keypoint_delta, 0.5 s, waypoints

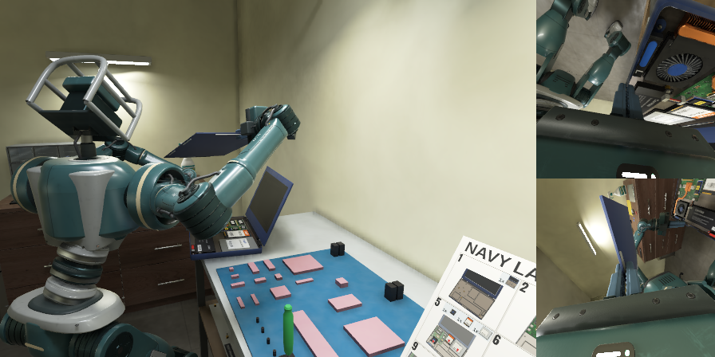R -80 70 920, -57 21 80, 8 98 -20, 5. L -314 453 1173, 9 86 -51, 97 5 25, 3. Base. Camera 490, 0 21 98, 100 1 0

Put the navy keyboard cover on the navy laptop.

R502502499499501500498491503 L519498489505500503515501503 B500500500
